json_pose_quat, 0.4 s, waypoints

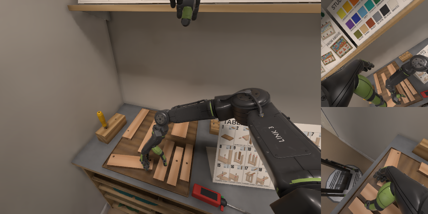R 401 -64 80, -50 -22 -84, 21 91 -36, 71, tips 15 4 124, 21 89 126, 4 89 125, -12 90 121, -27 92 108. L 394 -143 622, 0 0 -100, -89 46 0, 96, tips 15 12 123, 21 -106 124, 4 -106 125, -13 -107 122, -28 -104 102. Base. Head -13 38. Camera 108 -21 637, 77 -17 -61, -22 -98 0
{"right": {"position": [0.401, -0.064, 0.080], "rotation": [0.240, -0.150, -0.947, 0.152], "gripper": 0.071, "thumb": [0.015, 0.004, 0.124], "index": [0.021, 0.089, 0.126], "middle": [0.004, 0.089, 0.125], "ring": [-0.012, 0.090, 0.121], "little": [-0.027, 0.092, 0.108]}, "left": {"position": [0.394, -0.143, 0.622], "rotation": [0.001, -0.519, 0.855, 0.000], "gripper": 0.096, "thumb": [0.015, 0.012, 0.123], "index": [0.021, -0.106, 0.124], "middle": [0.004, -0.106, 0.125], "ring": [-0.013, -0.107, 0.122], "little": [-0.028, -0.104, 0.102]}, "base": [0.000, 0.000, 0.000], "head": [-0.222, 0.659]}

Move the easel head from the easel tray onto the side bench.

{"right": {"position": [0.426, -0.028, 0.073], "rotation": [0.180, -0.354, -0.910, 0.114], "index": [0.021, 0.090, 0.126], "middle": [0.004, 0.090, 0.125], "little": [-0.028, 0.093, 0.109]}, "left": {"position": [0.395, -0.142, 0.622], "rotation": [0.000, -0.519, 0.855, 0.000]}}
